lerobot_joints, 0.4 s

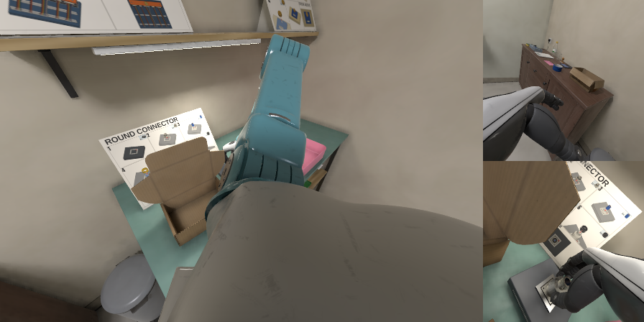R joints 32 118 -98 99 85 18 33, 184 -678 61, 1 0 -100, 86 -51 0, 25, tips 15 27 124, 24 66 125, 6 66 124. L joints -11 17 8 144 33 -63 65, 415 194 145, 38 -77 -52, -86 -50 11, 96, tips 15 12 123, 21 -106 124, 4 -106 125. Torso joints 278. Base. Head -86 39. Camera 86 -85 563, 6 -77 -63, -100 -8 0
{"right_j1.pos": 31.7, "right_j2.pos": 117.9, "right_j3.pos": -98.4, "right_j4.pos": 98.6, "right_j5.pos": 84.6, "right_j6.pos": 18.1, "right_j7.pos": 32.6, "right_grip.pos": 26, "right_thumb_x.pos": 14.5, "right_thumb_y.pos": 26.5, "right_thumb_z.pos": 123.7, "right_index_x.pos": 23.7, "right_index_y.pos": 66.2, "right_index_z.pos": 125.3, "right_middle_x.pos": 6.0, "right_middle_y.pos": 66.0, "right_middle_z.pos": 124.2, "left_j1.pos": -11.5, "left_j2.pos": 16.7, "left_j3.pos": 8.2, "left_j4.pos": 143.7, "left_j5.pos": 32.5, "left_j6.pos": -62.9, "left_j7.pos": 65.2, "left_grip.pos": 100, "left_thumb_x.pos": 15.1, "left_thumb_y.pos": 11.9, "left_thumb_z.pos": 123.1, "left_index_x.pos": 21.2, "left_index_y.pos": -105.6, "left_index_z.pos": 124.3, "left_middle_x.pos": 4.1, "left_middle_y.pos": -106.1, "left_middle_z.pos": 125.3, "t1.pos": 277.8, "forward.pos": 0.0, "left.pos": 0.0, "turn_left.pos": 0.0, "pan.pos": -85.5, "tilt.pos": 39.4}

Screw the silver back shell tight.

{"right_j1.pos": 31.7, "right_j2.pos": 118.0, "right_j3.pos": -98.4, "right_j4.pos": 98.7, "right_j5.pos": 84.7, "right_j6.pos": 17.9, "right_j7.pos": 32.2, "right_grip.pos": 31, "right_thumb_x.pos": 14.4, "right_thumb_y.pos": 23.9, "right_thumb_z.pos": 123.9, "right_index_x.pos": 23.7, "right_index_y.pos": 69.1, "right_index_z.pos": 125.5, "right_middle_x.pos": 6.2, "right_middle_y.pos": 68.0, "right_middle_z.pos": 124.5, "left_j1.pos": -11.4, "left_j2.pos": 16.7, "left_j3.pos": 8.2, "left_j4.pos": 143.8, "left_j5.pos": 32.5, "left_j6.pos": -62.9, "left_j7.pos": 65.2, "left_grip.pos": 100, "left_thumb_x.pos": 15.1, "left_thumb_y.pos": 11.9, "left_thumb_z.pos": 123.1, "left_index_x.pos": 21.2, "left_index_y.pos": -105.6, "left_index_z.pos": 124.3, "left_middle_x.pos": 4.1, "left_middle_y.pos": -106.1, "left_middle_z.pos": 125.3, "t1.pos": 277.8, "forward.pos": -0.1, "left.pos": 0.0, "turn_left.pos": 0.0, "pan.pos": -85.5, "tilt.pos": 39.4}
